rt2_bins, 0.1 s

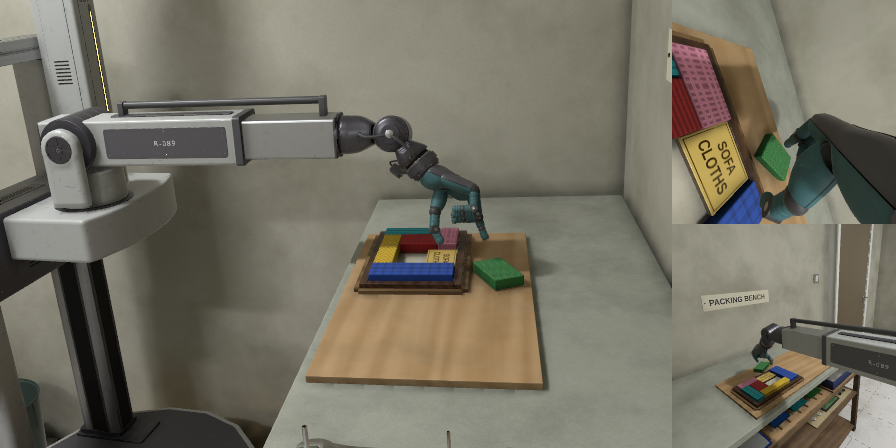R 816 36 88, 16 -43 -89, 91 41 -3, 43, tips 15 5 122, 15 90 122, 6 36 87, -9 32 78, -18 32 70. Base. Camera 1023 -1272 575, -31 89 -32, 95 30 -8

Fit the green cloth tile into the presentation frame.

0 142 124 125 127 128 135 136 128 128 128 128 128 128 128 128 128 128 128 128 128 128 128 128 128 128
